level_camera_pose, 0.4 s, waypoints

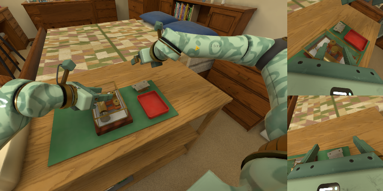R 9 257 484, -34 60 73, 91 0 42, 110. L -150 306 316, 47 58 67, 82 0 -58, 50. Base. Head -31 45. Camera 1226, 0 71 71, 100 0 0
R502564371466560573591500542110 L463576329547558567582500442050 B500500500 E500500

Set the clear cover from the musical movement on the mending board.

L463577330547557567582500443050 E503500
